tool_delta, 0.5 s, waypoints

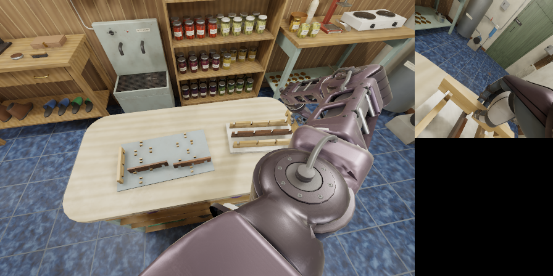R 407 570 494, 0 100 0, 100 0 7, 7, tips 13 29 104, 20 49 105, 5 48 105, -9 34 49, -17 32 45. Base. Head -44 55. Camera 680, 0 82 58, 100 0 0

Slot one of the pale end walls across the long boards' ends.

R501498501500500500493t502517493i498492497m499491496r500500500l501500500 B500500500 E500500
